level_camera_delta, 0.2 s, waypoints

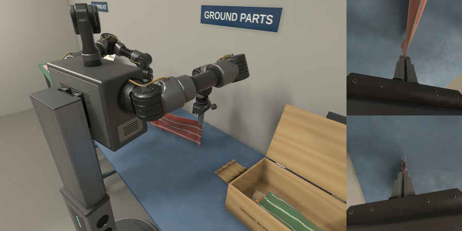R 147 626 1019, 0 100 0, -62 0 -79, 2. L -177 626 1272, 0 100 0, -62 0 -79, 2. Base. Camera 803, -1 49 87, 100 1 0

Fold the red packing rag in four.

R500500500500500500498 L500500500500500500498
